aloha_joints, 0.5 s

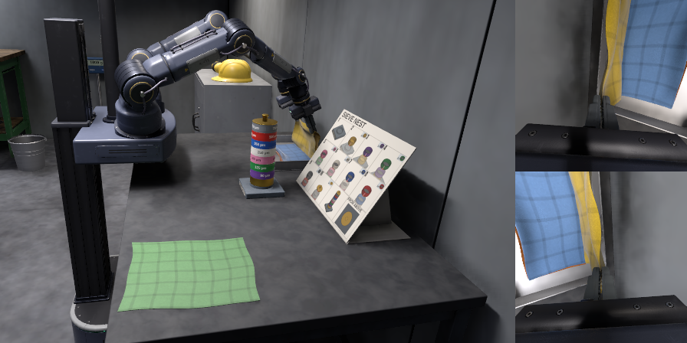R joints -16 70 3 55 -43 42 -50, 708 -22 140, 43 0 -90, 90 1 43, 2. L joints -3 61 2 65 -39 35 -62, 708 164 141, 43 0 -90, -90 -1 -43, 3. Torso joints 573. Base. Camera 141 -1441 552, 22 90 -37, 97 -22 5
[-0.047, 1.056, 0.038, 1.128, -0.689, 0.616, -1.084, 0.02, -0.275, 1.220, 0.049, 0.959, -0.747, 0.739, -0.865, 0.02, 0.573, 0.000, 0.000, 0.000]

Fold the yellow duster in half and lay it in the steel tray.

[-0.053, 1.038, -0.001, 1.251, -0.715, 0.529, -1.031, 0.00, -0.295, 1.192, 0.004, 1.102, -0.772, 0.651, -0.778, 0.00, 0.573, 0.000, 0.000, 0.000]
